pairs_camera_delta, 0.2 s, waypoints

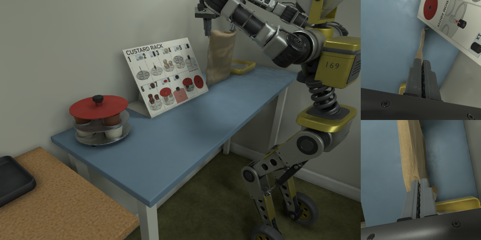R 292 -515 1350, -25 96 13, -79 -28 54, 2. L 134 -425 1172, 9 83 56, -79 -28 55, 2. Base. Camera 463, 0 -89 -46

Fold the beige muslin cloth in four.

R: position x=+13 y=+19 z=-1 rotation rx=-0.2 ry=+0.0 rz=-0.1 grip=-2 | L: position x=+13 y=+19 z=-1 rotation rx=+0.0 ry=+0.0 rz=-0.1 grip=+3 | base forward=+0 left=+0 turn_left=+0.0
